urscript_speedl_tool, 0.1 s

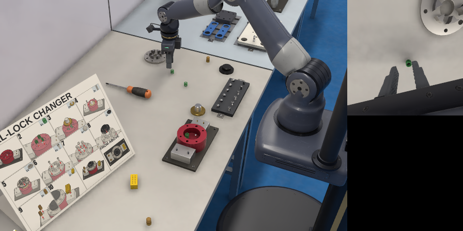R -12 1012 1471, 1 100 0, 16 0 99, 30. Base. Camera 1069, 0 66 75, 100 0 0

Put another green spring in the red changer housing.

speedl(in_tool([0.002, 0.010, 0.009, 0.00, 0.00, 0.00]), a=5)
rq_move(185)
set_base([0.000, 0.000, 0.00])
